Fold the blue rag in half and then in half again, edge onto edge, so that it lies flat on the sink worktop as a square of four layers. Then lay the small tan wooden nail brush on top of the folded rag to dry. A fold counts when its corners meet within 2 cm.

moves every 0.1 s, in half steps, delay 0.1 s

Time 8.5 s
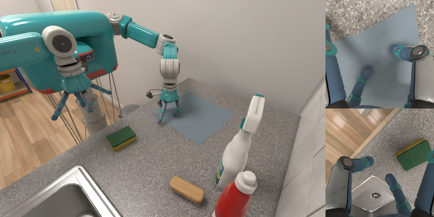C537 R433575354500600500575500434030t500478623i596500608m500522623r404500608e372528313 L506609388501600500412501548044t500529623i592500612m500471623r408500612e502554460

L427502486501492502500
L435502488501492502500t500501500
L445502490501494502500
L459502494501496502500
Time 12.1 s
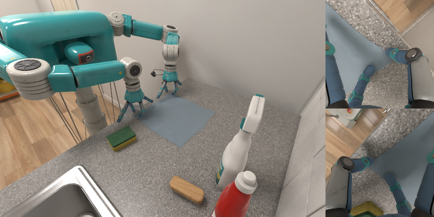C537 R469607386500600500574500433030t500478623i596500608m500522623r404500608e408546347 L509607431499600500425499567030t500522623i595500610m500479623r406500611e508549503

R498504501 L499506503
L499504503
Rm500501501 Lm500499500
R498502501 L499502503500500500500
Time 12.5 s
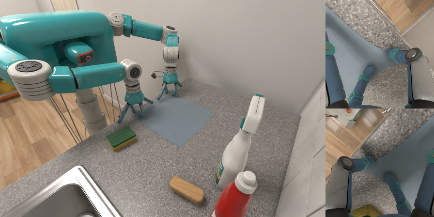C537 R468609386500600500574500433029t500479623i596500608m500521622r404500608e408547347 L510609431500600500426500567029t500522623i595500610m500479623r406500611e508550503

R498500501
Lm500498501
hold
Rm500502502
hold
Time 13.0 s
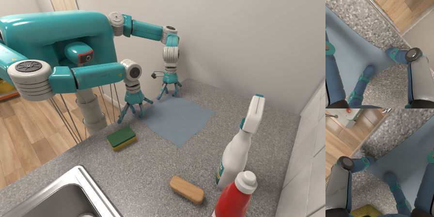C537 R468609386500600500574500433029t500479623i596500608m500521623r404500608e408547347 L510609431500600500426500567029t500522623i595500610m500479623r406500610e508550503

hold
Rt500505500m500496501 Lt500495500i502500498m500503501r498500498
Rm500495500
Rt500505500m500495500 Lt500495500m500504501
Rt500505500m500495500 Lt500495500m500504500
